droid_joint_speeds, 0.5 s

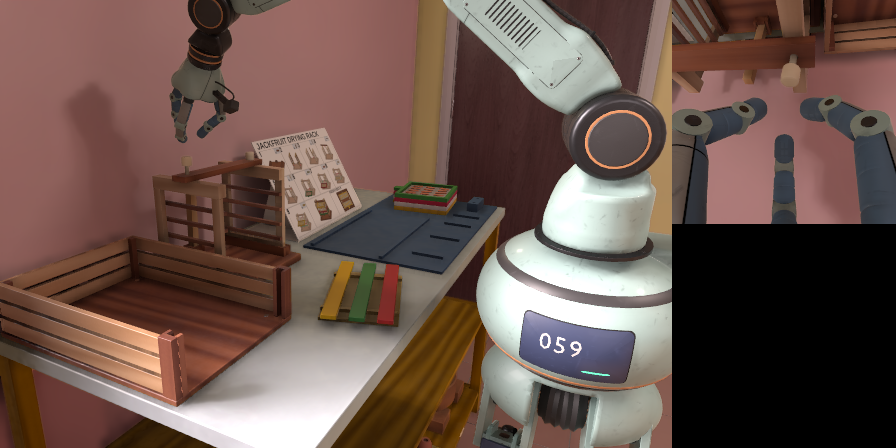R joints 80 41 68 -18 45 -29, 69 -725 1128, -19 -49 -85, 79 -59 16, 32, tips 0 -24 146, 21 12 147, -21 12 147. Torso joints 318. Base. Camera 839 -10 1253, -85 -43 -30, -46 89 2

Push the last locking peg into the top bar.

[0.16, 0.38, -0.81, 0.60, 0.76, -0.71, 0.77, 0.000, 0.000, 0.000, 0.000, 0.000, 0.000, 0.000, 0.000, 0.000, 0.000, 0.000, 0.000, 0.000]
